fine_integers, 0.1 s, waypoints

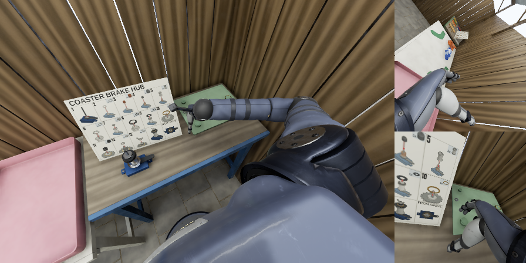R 487 -277 968, 10 18 -98, 82 -57 -2, 87, tips 15 -4 125, 23 98 125, 6 98 125, -10 40 66, -21 39 60. L 476 443 1339, 100 1 7, -2 -92 40, 96, tips 15 12 123, 21 -106 124, 4 -106 125, -13 -107 122, -28 -104 102. Base. Head -36 55. Camera 108 -43 1518, 47 -34 -82, -59 -80 0
48698,-27701,96841,-26686,-13994,-2632,8661,1473,-397,12491,2335,9765,12527,604,9763,12507,-1012,4008,6562,-2111,3885,5964,47609,44324,133892,19208,4069,20623,9600,1501,1196,12309,2112,-10566,12424,397,-10619,12530,-1257,-10690,12154,-2816,-10437,10222,0,0,0,-6359,9532

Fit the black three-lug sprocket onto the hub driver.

51081,-35078,95234,-27180,-13692,-2269,8688,1468,-393,12493,2342,9770,12525,609,9779,12506,-1022,4090,6559,-2072,3893,5975,47686,44433,133763,19206,4081,20623,9600,1501,1195,12310,2112,-10563,12425,397,-10616,12531,-1257,-10692,12153,-2816,-10435,10223,-6,-4,-3,-6335,9536
